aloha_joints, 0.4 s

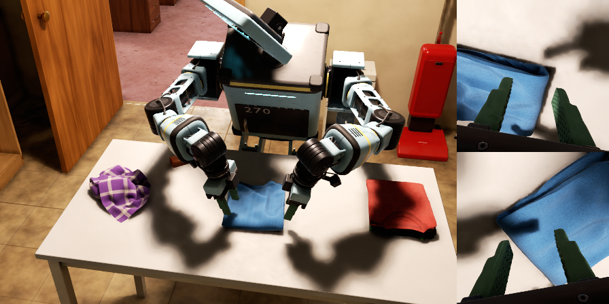R joints 123 14 -77 61 98 -96 -26, 611 -51 893, -14 24 -96, -96 22 19, 48. L joints 127 23 -83 66 105 -94 -43, 613 115 903, -13 -26 -96, 99 1 -14, 45. Torso joints 303. Base. Camera 1678 170 1813, -81 -17 -56, -20 98 -1
[2.209, 0.404, -1.445, 1.157, 1.838, -1.632, -0.757, 0.41, 2.145, 0.236, -1.342, 1.068, 1.718, -1.672, -0.462, 0.43, 0.303, 0.000, 0.000, 0.000]

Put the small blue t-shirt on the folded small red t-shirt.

[2.180, 0.326, -1.481, 1.107, 1.846, -1.585, -0.742, 0.41, 2.106, 0.201, -1.324, 0.957, 1.713, -1.671, -0.759, 0.43, 0.303, 0.000, 0.000, 0.000]
